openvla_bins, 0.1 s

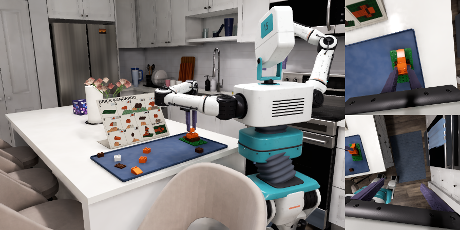R 596 -277 1640, 2 98 22, 94 -9 32, 128. L 112 81 1664, 2 98 22, 84 -14 53, 30. Base. Camera 527, -2 -98 -22

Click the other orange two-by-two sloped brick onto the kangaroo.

128 128 128 128 128 128 255 128 129 128 128 128 128 0 128 128 128
